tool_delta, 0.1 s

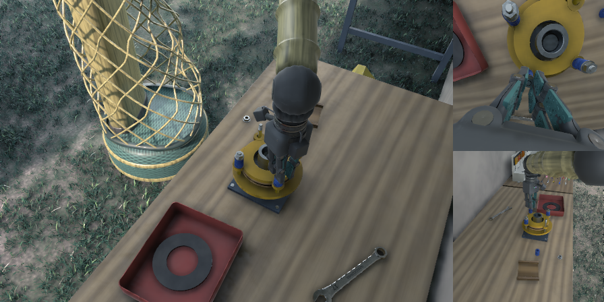R 121 662 496, 0 100 1, 88 0 48, 12. Camera 815, 0 77 64, 100 0 0

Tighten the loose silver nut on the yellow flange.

R500500500500500500512
